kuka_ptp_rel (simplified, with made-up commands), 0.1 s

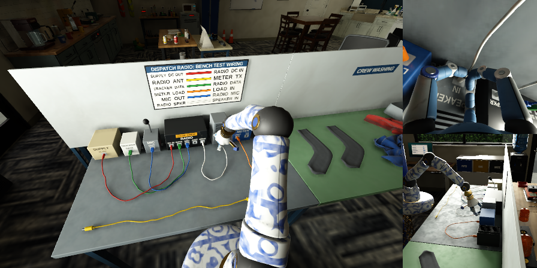R joints 23 45 18 92 -19 23 -88, 662 -90 35, 39 1 -92, -1 100 1, 4, tips 0 -14 133, 3 3 133, -9 6 132. Torso joints 539. Base. Head -10 42. Camera 22 136 721, 73 -13 -67, -17 -99 0

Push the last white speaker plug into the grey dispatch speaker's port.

PTP_REL {A1 -0.02, A2 0.06, A3 -0.01, A4 -0.08, A5 -0.01, A6 0.03, A7 0.00}
GRIP(21.2)
SET_index({index_x 2.0, index_y 1.6, index_z 0.5})
